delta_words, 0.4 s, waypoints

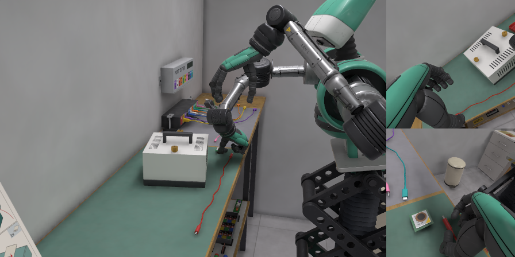R 138 517 1344, -18 91 36, 90 0 44, 13, tips 18 28 106, 17 67 108, 6 44 74, -10 41 66, -21 39 59. L 110 231 996, 0 100 0, 97 0 -23, 61, tips 15 -9 125, 21 -85 126, 4 -85 125, -12 -86 122, -27 -87 110. Base. Camera 538, 0 30 95, 100 -1 0

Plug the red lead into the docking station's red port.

R right 9 down 27 away 4 cw 1 open 1t500500500i500500500m500500500r500500500l500500500 L up 1 tipaway 0 open 1t500500500i500501500m500500500r500500500l500500500 B500500500
